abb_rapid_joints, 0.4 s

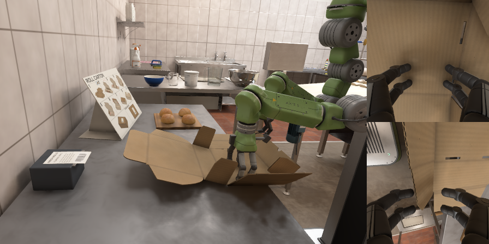R joints -8 -29 35 111 119 134 135, 386 -202 22, 20 -16 -97, 98 0 20, 49, tips 18 -32 131, 18 32 131, -18 32 131, -18 -32 131. L joints -16 5 48 45 42 -121 -32, 542 62 -6, 1 0 -100, 0 100 0, 66, tips 19 41 142, 18 -41 142, -18 -41 143, -18 41 143. Torso joints 706. Base. Camera 846 730 404, -14 -93 -33, -99 13 5
T_ROB_R: MoveAbsJ [-8.2,-29.2,34.5,111.0,118.8,134.3,135.3], vmax, fine, tool0;
T_ROB_R: g_MoveTo 48.5;
T_ROB_R: Set_thumb [18.4,-32.1,130.6];
T_ROB_R: Set_index [18.4,32.4,130.7];
T_ROB_R: Set_middle [-18.4,32.1,130.5];
T_ROB_R: Set_ring [-18.4,-32.0,130.8];
T_ROB_L: MoveAbsJ [-16.2,5.2,48.2,45.3,41.8,-121.3,-32.2], vmax, fine, tool0;
T_ROB_L: g_MoveTo 66.1;
T_ROB_L: Set_thumb [18.8,41.1,142.1];
T_ROB_L: Set_index [18.4,-41.0,142.4];
T_ROB_L: Set_middle [-18.4,-40.7,142.6];
T_ROB_L: Set_ring [-18.4,40.9,142.5];
Set_torso [706.2];
Set_base [0.0,0.0,0.0];

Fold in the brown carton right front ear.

T_ROB_R: MoveAbsJ [-7.1,-22.2,38.2,99.3,119.5,137.7,114.9], vmax, fine, tool0;
T_ROB_R: g_MoveTo 48.3;
T_ROB_R: Set_thumb [18.4,-32.5,130.2];
T_ROB_R: Set_index [18.4,32.9,131.3];
T_ROB_R: Set_middle [-18.4,32.0,130.6];
T_ROB_R: Set_ring [-18.4,-31.7,131.2];
T_ROB_L: MoveAbsJ [-16.2,5.6,46.9,44.9,41.1,-120.1,-32.8], vmax, fine, tool0;
T_ROB_L: g_MoveTo 67.8;
T_ROB_L: Set_thumb [18.8,41.2,142.1];
T_ROB_L: Set_index [18.4,-42.8,143.6];
T_ROB_L: Set_middle [-18.4,-41.2,143.1];
T_ROB_L: Set_ring [-18.4,42.9,143.5];
Set_base [-0.1,0.1,0.0];
